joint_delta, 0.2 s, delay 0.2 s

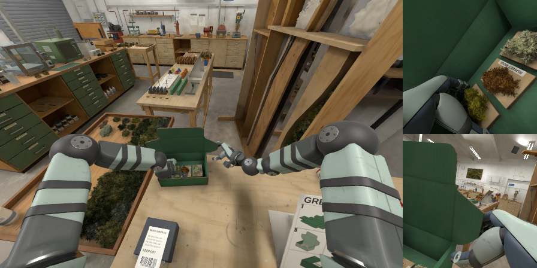R joints 116 20 12 108 -41 33 -23, 561 -64 140, 25 69 -68, 94 0 35, 49, tips 13 10 105, 17 73 105, 3 70 105, -10 70 102. L joints 104 23 43 102 40 34 -13, 535 148 13, 3 2 -100, -100 -6 -3, 81, tips 12 10 102, 18 -90 104, 3 -90 105, -11 -90 103. Torso joints 806. Base. Head 0 43. Camera 132 -3 665, 73 0 -68, 0 -100 0

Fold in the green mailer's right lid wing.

R420428518506351655223508t500494500i501502500m500505500r500505500 L487498495486486493488492t502496500i500500500m502501502r500500500 B500500500
